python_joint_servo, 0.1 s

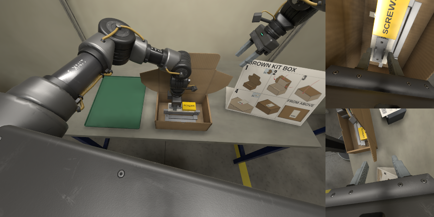R joints 108 17 -125 51 -62 55 32, 668 -204 325, -8 41 -91, 98 19 0, 60. L joints 86 2 -115 81 -65 -2 91, 523 43 80, 4 1 -100, -98 -18 -4, 40. Torso joints 878. Base. Head 14 59. Camera 117 16 698, 51 12 -85, 24 -97 0
right.servo_j([1.890, 0.291, -2.185, 0.892, -1.089, 0.952, 0.562])
right.gripper.move(0.060)
left.servo_j([1.505, 0.027, -2.009, 1.410, -1.127, -0.040, 1.583])
left.gripper.move(0.040)
torso.move(0.878)
base.move(0.000, 0.000, 0.000)
head.move(0.237, 1.022)

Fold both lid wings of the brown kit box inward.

right.servo_j([1.890, 0.293, -2.184, 0.894, -1.089, 0.950, 0.562])
left.servo_j([1.525, 0.033, -1.995, 1.436, -1.145, -0.033, 1.599])
head.move(0.235, 1.022)
